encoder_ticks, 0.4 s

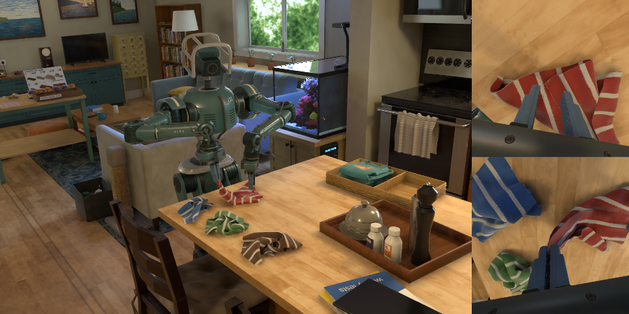R joints 96 59 -92 111 88 -84 36, 462 -250 127, 17 4 -98, -28 96 -1, 3. L joints 91 0 -100 74 96 -81 -63, 451 -67 45, -5 0 -100, 69 -72 -4, 30. Torso joints 457. Base. Camera 1977 -1176 843, -78 53 -33, 57 82 -5
3143,2716,999,3312,3045,1094,2463,3,3080,2051,906,2894,3145,1124,1329,30,457,0,0,2048

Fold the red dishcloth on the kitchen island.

3143,2716,999,3312,3045,1094,2463,5,3074,2050,904,2893,3141,1128,1329,30,457,0,0,2048
